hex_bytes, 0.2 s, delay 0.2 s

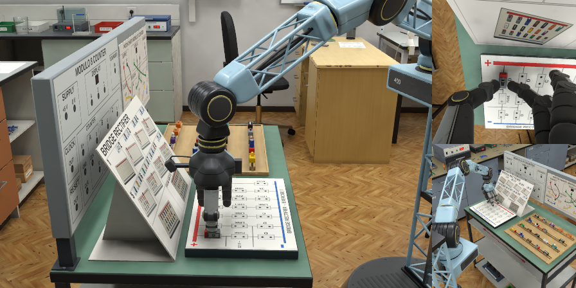R -11 564 1004, 0 100 1, 5 -1 100, 14, tips 0 -20 174, 30 100 175, 0 17 176, -30 100 175. Camera 630, 0 35 94, 100 1 0

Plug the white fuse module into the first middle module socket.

7E7A4F79780380B6FCB7A8007CE80080086B7A980084480580086B7A9
